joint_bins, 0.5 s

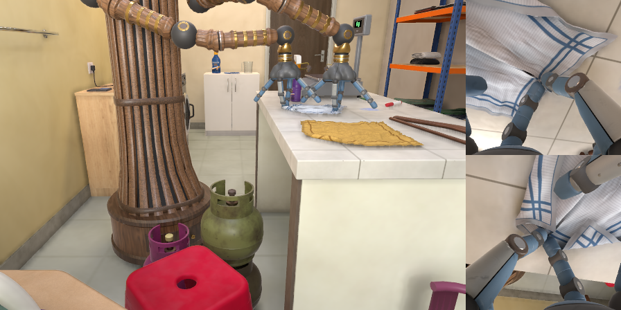R joints -45 63 -44 41 36 -91 129, 523 468 851, 5 4 -100, 54 -84 -1, 0, tips 0 -6 181, 146 0 157, 0 11 181, -146 0 158. L joints -3 90 115 77 -97 -65 -130, 684 613 849, -1 1 -100, -53 85 1, 0, tips 0 9 180, 146 0 158, 0 -10 179, -145 0 158. Torso joints 338. Camera 1688 -356 1072, -86 41 -31, 44 90 0

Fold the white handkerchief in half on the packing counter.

128 128 128 128 128 128 128 0 128 144 115 117 128 137 129 103 109 140 128 137 128 128 128 128 128 128 128 0 128 116 118 117 128 135 128 145 114 138 128 135 128
